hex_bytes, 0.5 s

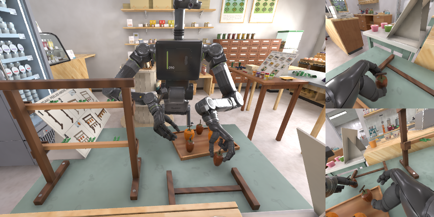R 56 399 577, 75 58 -31, -36 -3 -93, 51, tips 15 14 124, 24 79 126, 7 80 125, -10 40 66, -21 40 59. L 225 437 467, -27 82 -50, -88 0 48, 32, tips 15 -23 124, 23 -70 125, 6 -70 125, -10 -43 56, -22 -41 51. Base. Camera 491, 0 43 90, 100 1 0

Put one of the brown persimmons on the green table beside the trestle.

8007EF80D7FB81582C7898008008008008008008008008008008008008008008007E380382980085A845D28800800800800800800800800800800800800800800800800800800
